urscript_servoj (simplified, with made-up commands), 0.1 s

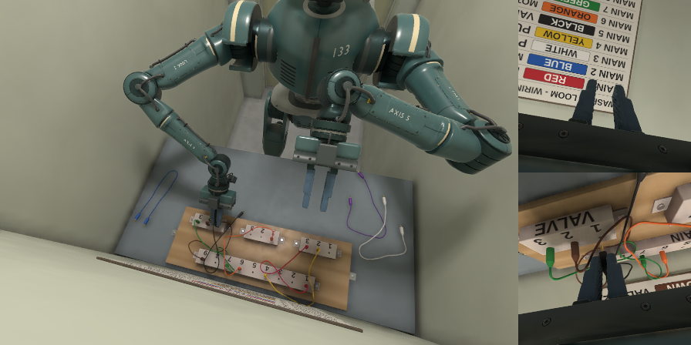R joints 85 49 -122 111 20 -53 100, 515 -226 80, 67 -1 -74, 1 100 0, 8. L joints 96 24 -69 114 47 -104 76, 511 58 450, 82 0 -57, 0 100 1, 22. Torso joints 454. Base. Camera 676 18 906, -41 -16 -90, -24 97 -6
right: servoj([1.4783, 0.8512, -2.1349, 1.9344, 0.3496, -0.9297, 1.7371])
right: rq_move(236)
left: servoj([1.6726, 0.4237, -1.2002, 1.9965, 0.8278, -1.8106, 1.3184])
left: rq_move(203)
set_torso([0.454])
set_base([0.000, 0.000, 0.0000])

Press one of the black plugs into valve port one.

right: rq_move(255)
set_base([0.000, 0.000, -0.0003])
